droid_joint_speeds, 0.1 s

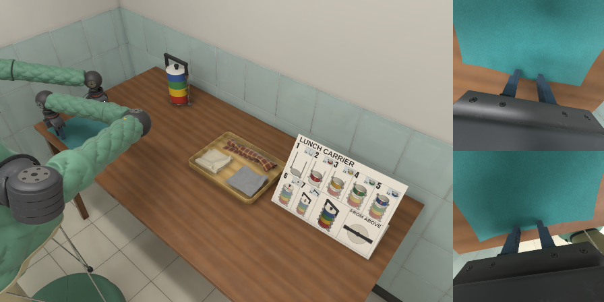R joints 75 -12 -95 90 74 -88 113, 505 406 804, 0 0 -100, -17 -99 0, 35. L joints 84 59 -100 106 82 -76 -142, 737 365 804, 0 0 -100, 17 99 0, 35. Torso joints 638. Base. Camera -161 -1022 1931, 61 41 -68, 55 -83 -1

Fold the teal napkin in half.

[-0.02, 0.00, -0.01, -0.02, -0.02, 0.01, 0.03, 0.68, -0.02, -0.01, 0.00, -0.01, -0.02, 0.02, 0.01, 0.68, 0.001, 0.000, 0.000, 0.00]
